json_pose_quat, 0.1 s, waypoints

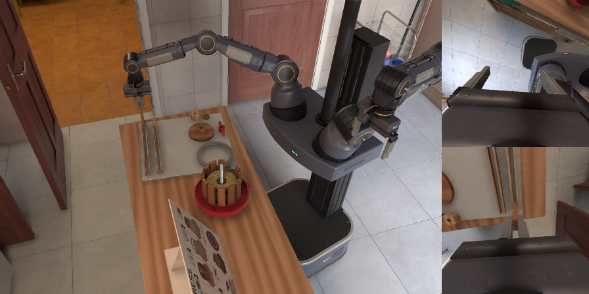R 602 -503 141, 0 0 -100, 94 -35 0, 10. L 180 359 405, 0 0 -100, 0 -100 0, 110. Base. Camera 1014 874 1233, -37 -62 -69, -85 52 0
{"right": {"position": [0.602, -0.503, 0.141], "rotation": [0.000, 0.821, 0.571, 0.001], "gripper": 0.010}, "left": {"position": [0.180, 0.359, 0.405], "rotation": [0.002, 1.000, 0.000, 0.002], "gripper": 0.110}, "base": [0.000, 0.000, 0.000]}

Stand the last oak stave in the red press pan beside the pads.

{"right": {"position": [0.578, -0.444, 0.170], "rotation": [0.000, 0.792, 0.611, 0.001], "gripper": 0.000}, "left": {"rotation": [0.000, 1.000, 0.000, -0.001]}, "base": [0.001, 0.001, 0.000]}
